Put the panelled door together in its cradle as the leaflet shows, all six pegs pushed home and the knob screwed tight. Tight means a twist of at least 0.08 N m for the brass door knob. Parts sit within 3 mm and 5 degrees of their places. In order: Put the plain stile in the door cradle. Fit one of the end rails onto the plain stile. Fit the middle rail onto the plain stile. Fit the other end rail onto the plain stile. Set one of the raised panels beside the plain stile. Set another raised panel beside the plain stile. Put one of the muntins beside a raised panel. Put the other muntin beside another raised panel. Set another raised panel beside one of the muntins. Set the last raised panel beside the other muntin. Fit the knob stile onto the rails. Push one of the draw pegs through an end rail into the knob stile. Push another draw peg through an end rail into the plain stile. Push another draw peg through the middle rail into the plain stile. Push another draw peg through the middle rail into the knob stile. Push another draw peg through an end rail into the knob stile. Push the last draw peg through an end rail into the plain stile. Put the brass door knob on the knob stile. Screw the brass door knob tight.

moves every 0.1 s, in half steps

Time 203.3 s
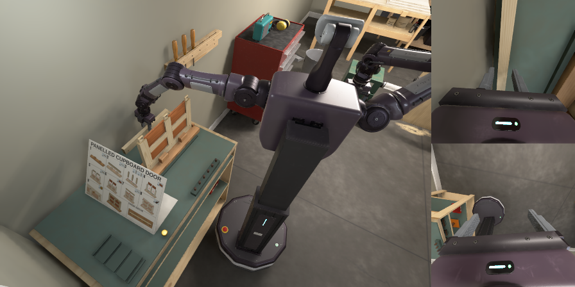C549 R681685483500600500596500473110e705591415 L406753490489599506587512452039e465636451

L498526499
L501518498
L501508498
hold
hold
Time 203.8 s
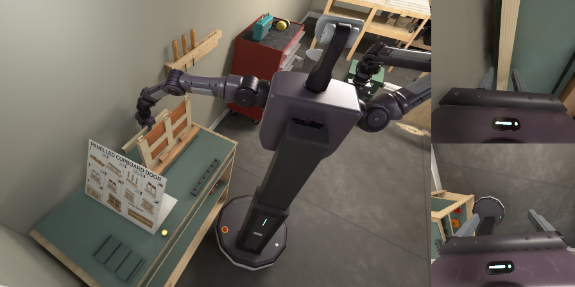C549 R681685482500600500596500473110e705591415 L405758490489599506587513452039e466642451

L503498497500502500461
hold
hold
hold
hold
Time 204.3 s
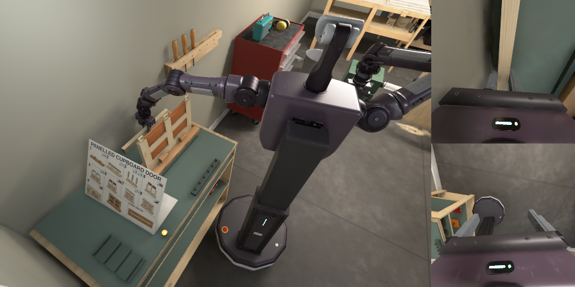C549 R681685482500600500596500473110e705591415 L405758490489599506586512451022e466642451

hold
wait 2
L503486497
L505470495
L507448496
L514430493
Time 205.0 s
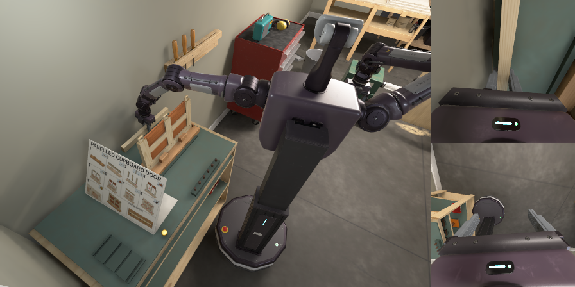C549 R681685483500600500596500473110e705591415 L406752490489599506586512451022e465634451

L520410493e501412488
L527400493e507408483
L528394495501498498500
L528392495501496498500
L530390496501490498500
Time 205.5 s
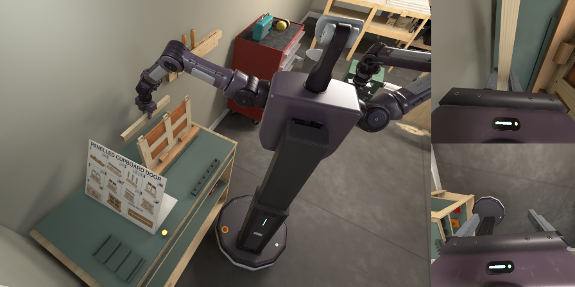C549 R681685482500600500596500473110e705591415 L413726489489599506587513453022e468608446

L532390496501484498500
L532390496501476496500
L534390497503468495500
L536390495503466495500
L538392496501466496500
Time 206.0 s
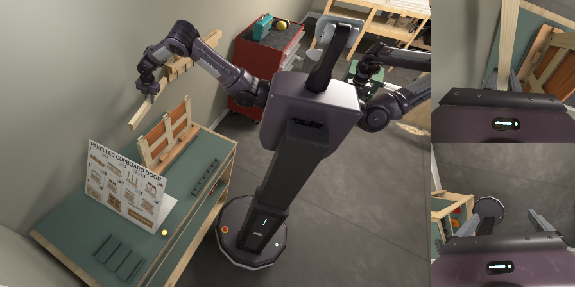C549 R681685483500600500596500473110e705591415 L421697488490599506596511476022e478588437

L547396496501466496500
L557406496503466495500e529466454
L571422496503466495500e511490437
L587442492501464496500e495510433
L598470491501464496500e482528433
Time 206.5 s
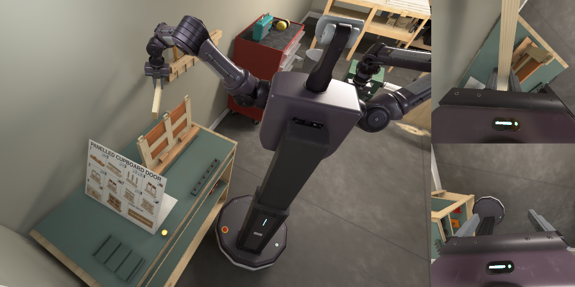C549 R681685482500600500596500473110e705591415 L439675487492600504599508510022e484581421

L606492491501466496500e477536444
L609510494502466494500
L607522493501466496500
L599530493501470496500
L586532494501474496500
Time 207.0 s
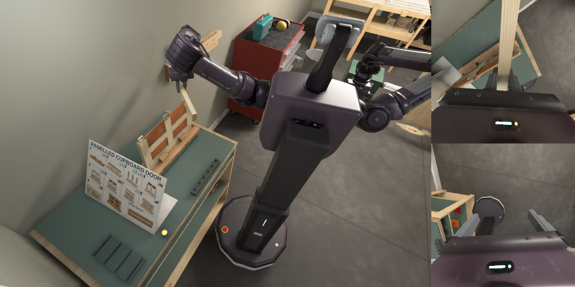C549 R681685483500600500596500473110e705591415 L467679485493600503591505541022e479588411

L559522495501480496500
L533512494501490498500
L514504495
hold
hold
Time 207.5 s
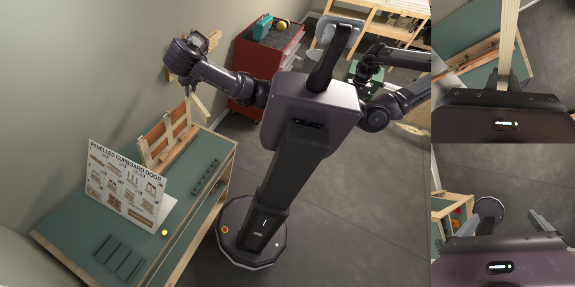C549 R681685482500600500596500473110e705591415 L475683484495600503587503550022e478591411

L502496499500498500500
L502496499
B501499502
B504497508
B508493517
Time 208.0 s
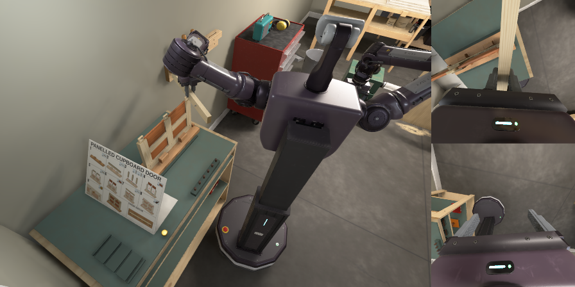C549 R681685485500600500597500475110e706591417 L475683483495600503585503552022e478591410

B512489527
B516485536
B519482544
B523479551
B527477557
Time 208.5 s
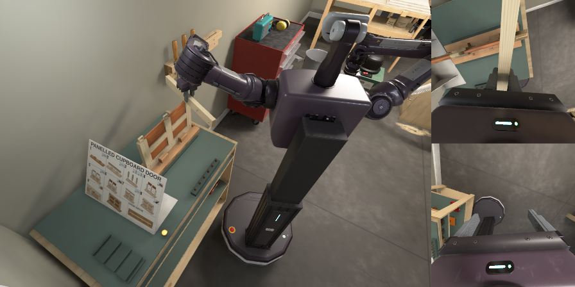C549 R677685507500600500600500491110e712591442 L475682472494600502576503565022e488591402

B529475563
B531473569
B534471573
B535470576
B536470578
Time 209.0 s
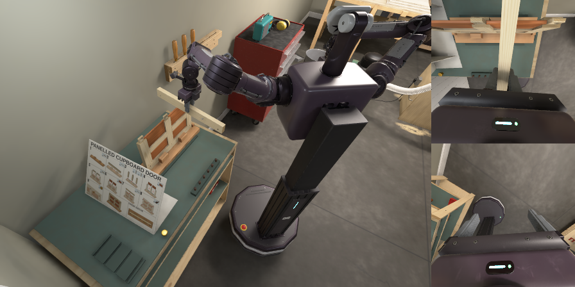C549 R663685543500600500598500519110e714591488 L477682454494600500555503584022e509591390

B537469579
B537469579
B536470579
B535471577
B534472572
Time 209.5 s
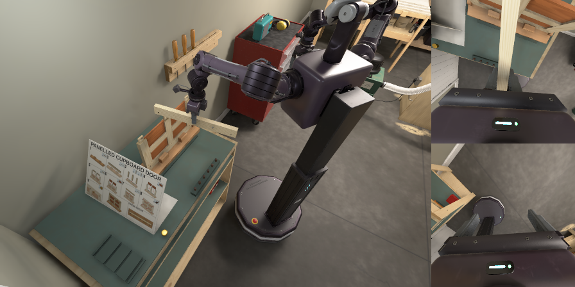C549 R636685576500600500588500547110e701591539 L486682435494600498527503596022e535591383

B532473568
B529475563
B526477558
B523480550
B519483543
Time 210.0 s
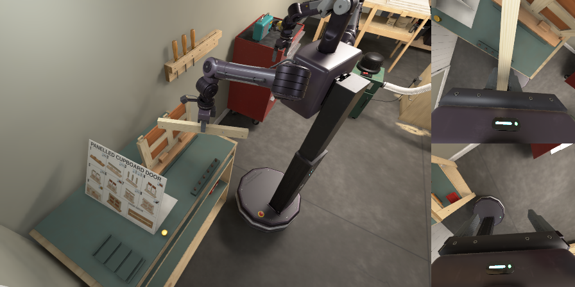C549 R611685594500600500575500566110e681591574 L495682424495600497505503600022e556591384

B515486535
B511489526
B508493517
B504496508
hold
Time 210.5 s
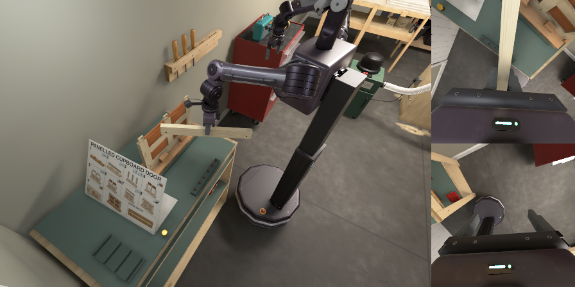C549 R602685599500600500570500571110e672591586 L499682420495600497498503600022e564591386

hold
hold
hold
hold
L489496511500492500500
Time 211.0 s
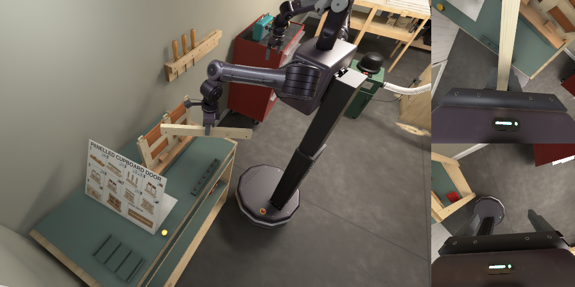C549 R602685598500600500570500571110e672591586 L498682420495600497497503600022e564591386

L476496521502482501500
L464496528502474501500
L454496533502470499500e437502521
L449496536502468499500e436494531
L451496539502466501500e438502531
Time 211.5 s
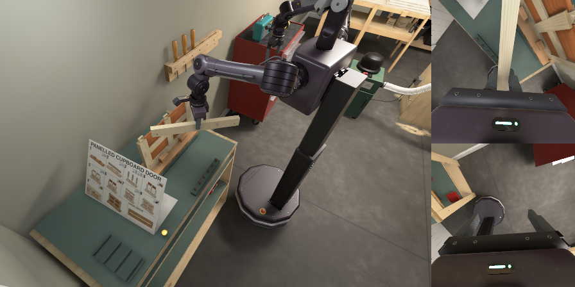C549 R601685598500600500570500571110e672591586 L486682429497600497470502595022e550592390

L451496539502464501500e443498535
L451494537502466501500e445498537
L453494537502466501500e446502540
L451494537502466501500e450496547
L451496539502466501500e450496549
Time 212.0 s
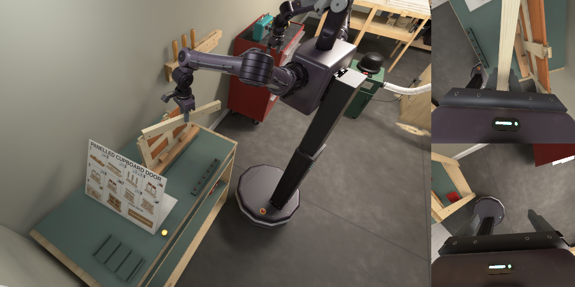C549 R602685598500600500570500571110e672591586 L471682440498600498440501580022e535591401

L451494539502466501500e450504547
L451494537502466499500e452510547
L451494537502466499500e457508553
L456494534502468501500e463502554
L463494530502474501500
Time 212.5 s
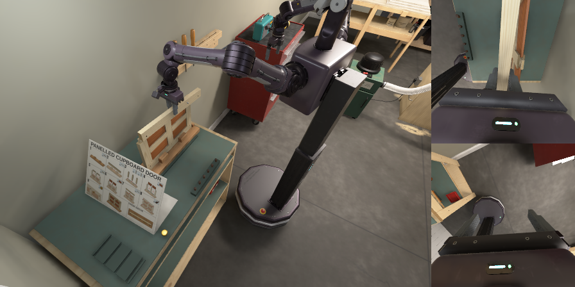C549 R601685598500600500570500571110e672591586 L457681450500600500417501556022e523593414

L476494521502482501500
L489496511499490502500
L497496503499496502500
hold
hold
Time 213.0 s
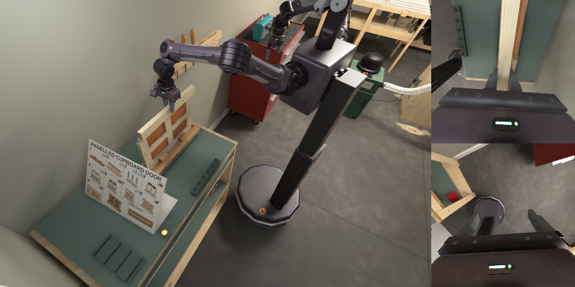C549 R602685598500600500570500571110e672591586 L454681452500600500413500550022e520593418

hold
hold
L492502508
L479508515
L474516520
L475520518
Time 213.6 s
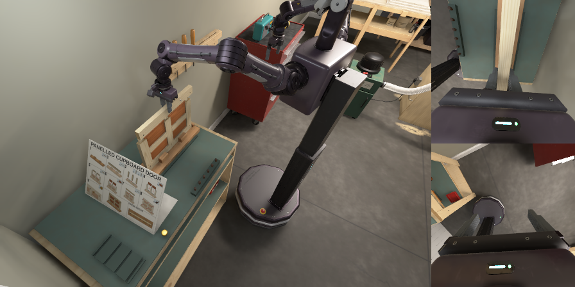C549 R602685598500600500570500571110e672591586 L449684455500600500413500550022e517594424

L485522510
L497522503
L502522501
L504524499
L504522499
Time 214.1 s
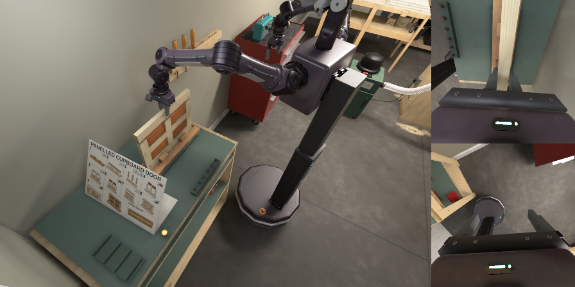C549 R602685598500600500570500571110e672591586 L447692456500600500414500550022e514598426

L504518499
L504510501
L504504501
hold
hold
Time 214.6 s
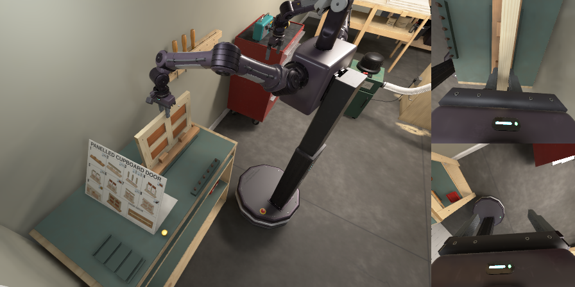C549 R602685598500600500570500571110e672591586 L447694456500600500414500550022e513599426

hold
L504504499500500500514
hold
hold
hold
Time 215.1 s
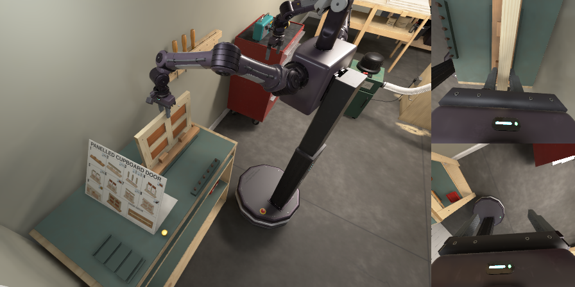C549 R602685599500600500570500571110e672591586 L447695457500600500414500551033e513599426

hold
hold
hold
hold
hold
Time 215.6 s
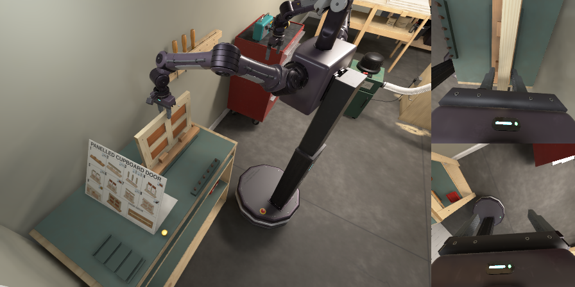C549 R602685598500600500570500571110e672591586 L447695456500600500414500550036e513600426

L504482501
L504464499
L509450496500502500500
L519448491501506498500
L539460477501512498500
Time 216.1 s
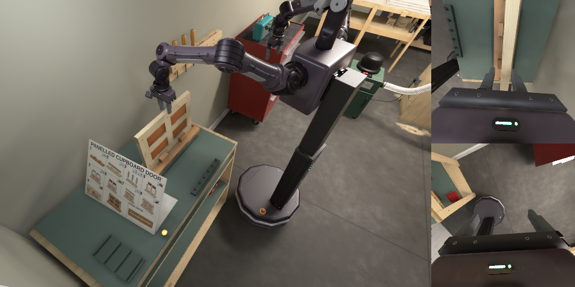C549 R602685599500600500570500571110e672591586 L449685455501600500415500553036e516595425

L560480462501520496497
L568506446502528494500
L569528435502532494500
L560546431502532494500
L549558430503532495500
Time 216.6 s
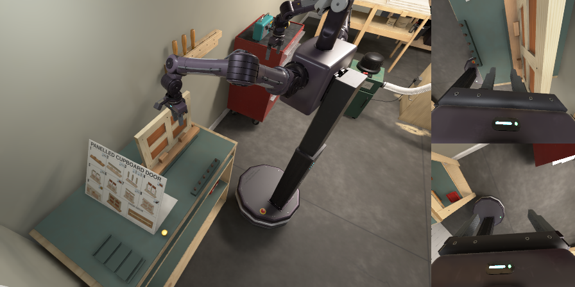C549 R602685598500600500570500571110e672591586 L466691439505600502433502575033e525596407

L543564431503532495500
L539568430503532495500
L535568429503532495500
L535568431503532495500
L533570430503532497500
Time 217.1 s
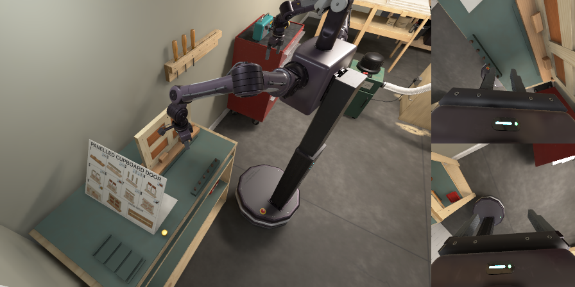C549 R602685598500600500570500571110e672591586 L475711419511599503460502592033e529600399

L532570428505530497500
L532570428502522499500
L531570430502514499500
L531570430
L529568431499502502500
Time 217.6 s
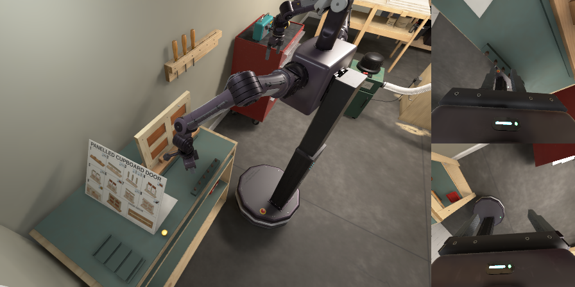C549 R602685598500600500570500571110e672591586 L483731400514599504474500597033e528606396

L527564437
L525556445
L517536461
L510518478
L506506491
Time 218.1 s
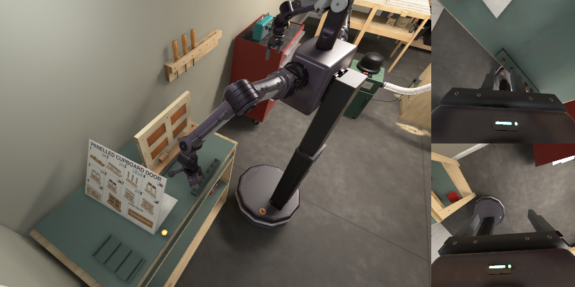C549 R602685598500600500570500571110e672591586 L487743388514599504475500597033e527613394

L504500499
hold
L502498501500500500500
hold
hold
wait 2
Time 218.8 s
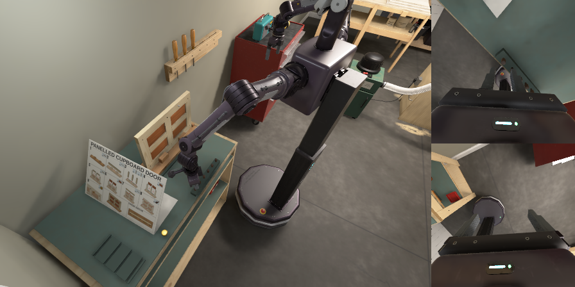C549 R602685598500600500570500571110e672591586 L487743389514599504475500597033e527613394

L502510501
L502524499
L502534499
L501536498
L502532501
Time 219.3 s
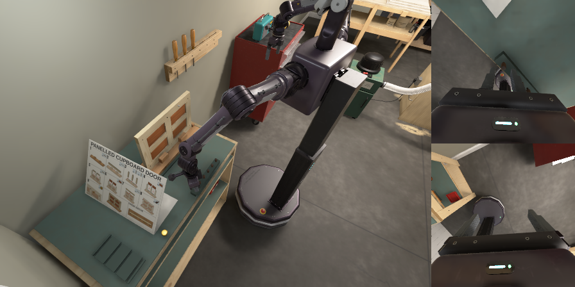C549 R602685598500600500570500571110e672591586 L487750388514599504474500597033e525620394

L502524501
L504514501
L504506499
hold
hold
L502498501500500500467
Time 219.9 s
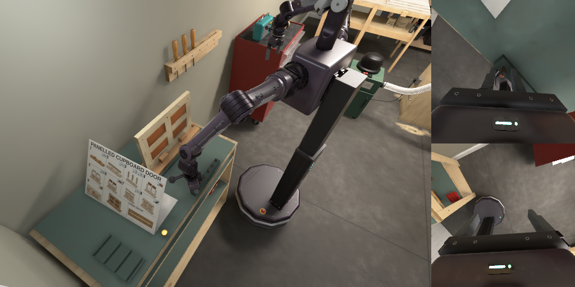C549 R602685598500600500570500571110e672591586 L487754388513599503475500597033e524623394

hold
hold
hold
hold
hold
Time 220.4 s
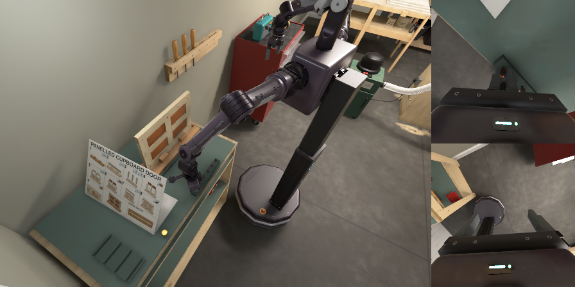C549 R602685598500600500570500571110e672591586 L487754388514599503475500597012e524623394

hold
hold
L504486501
L502472501
L498460501503502505500
L493456504506504508500
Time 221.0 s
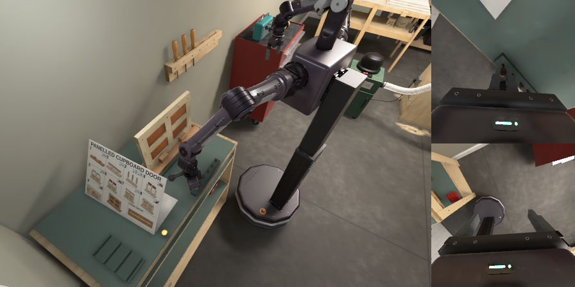C549 R602685598500600500570500571110e672591586 L486749389512599504475499597012e525618394

L481458509509508515500
L472462513512512524500
L466464518515514529500
L464464517515514531500
L464464517515516531500
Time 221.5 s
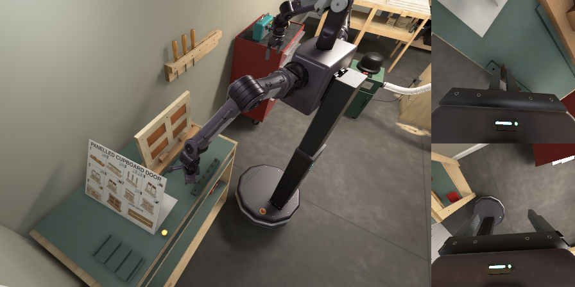C549 R602685598500600500570500571110e672591586 L478739392492599515488484598012e530608393

L462464519514516533500
L462464519514514533500
L464464517512514532500
L464462517510514534500
L462462517509512536500
